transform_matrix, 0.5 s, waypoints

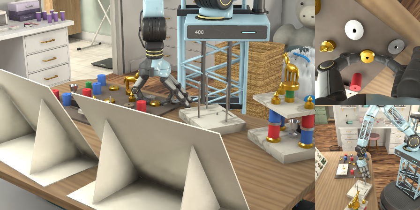R 553 -205 13, 1 0 -100, 9 100 0, 36, tips 0 -31 158, 30 123 158, 0 28 160, -30 123 158. Camera 2351 1 659, -94 -10 -34, -10 99 -2
matrix: -0.996 0.086 0.007 0.553 0.086 0.996 0.000 -0.205 -0.007 0.001 -1.000 0.013; gripper: 0.036; thumb: 0.000 -0.031 0.158; index: 0.030 0.123 0.158; middle: 0.000 0.028 0.160; ring: -0.030 0.123 0.158

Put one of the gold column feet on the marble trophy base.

matrix: -0.996 0.085 -0.005 0.553 0.085 0.996 -0.003 -0.205 0.004 -0.003 -1.000 0.042; gripper: 0.019; thumb: 0.000 -0.020 0.153; index: 0.030 0.108 0.169; middle: 0.000 0.012 0.153; ring: -0.030 0.108 0.169
